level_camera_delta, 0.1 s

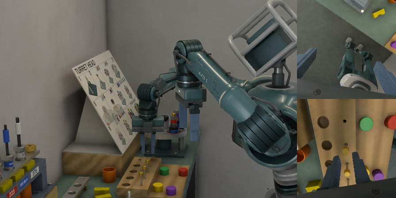R -8 571 1628, -1 100 0, 100 1 0, 23. L 102 377 1234, 0 100 0, -16 0 99, 110. Base. Camera 1670, 0 23 97, 100 1 0

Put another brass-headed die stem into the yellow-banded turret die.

R500505501500500500500 L500500500 B500500500
